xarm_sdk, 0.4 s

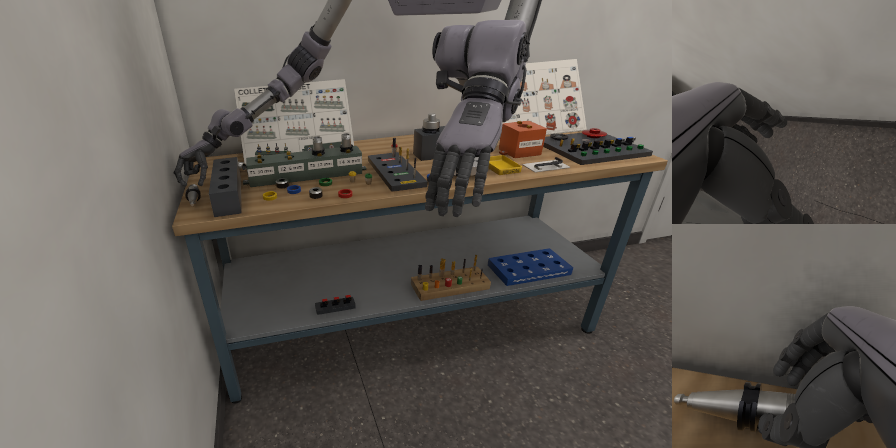R 451 -619 873, 43 27 -86, 61 -79 6, 37, tips 15 21 124, 23 73 125, 5 73 125, -11 40 66, -27 38 59. L 569 255 1086, 0 0 -100, -100 0 0, 96, tips 15 12 123, 26 -105 124, 5 -106 125, -16 -106 122, -40 -102 103. Base. Camera 1134 441 1357, -70 -51 -49, -57 82 -5
right.set_servo_cartesian([451.3, -619.4, 872.9, 176.3, -30.4, 39.2])
right.set_gripper_position(329)
right.move_thumb(15.1, 20.8, 124.3)
right.move_index(22.8, 72.9, 125.1)
right.move_middle(5.0, 72.9, 124.9)
right.move_ring(-11.3, 39.8, 66.0)
right.move_little(-27.1, 37.8, 59.5)
left.set_servo_cartesian([568.9, 255.0, 1085.5, -180.0, 0.0, -90.0])
left.set_gripper_position(850)
left.move_thumb(15.0, 12.0, 123.1)
left.move_index(25.9, -105.4, 124.4)
left.move_middle(5.0, -106.2, 125.3)
left.move_ring(-16.1, -106.3, 121.7)
left.move_little(-39.7, -102.0, 103.2)
base.move(0.0, 0.0, 0.0)

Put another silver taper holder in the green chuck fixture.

right.set_servo_cartesian([451.5, -619.3, 862.7, 176.3, -30.4, 39.2])
right.set_gripper_position(331)
right.move_thumb(15.1, 20.3, 124.4)
right.move_index(22.9, 72.3, 125.2)
right.move_middle(5.0, 73.1, 125.0)
right.move_ring(-11.3, 39.8, 65.4)
right.move_little(-27.0, 37.8, 58.8)
left.set_servo_cartesian([568.8, 254.9, 1085.4, -180.0, 0.0, -90.1])
base.move(-0.1, 0.1, 0.0)
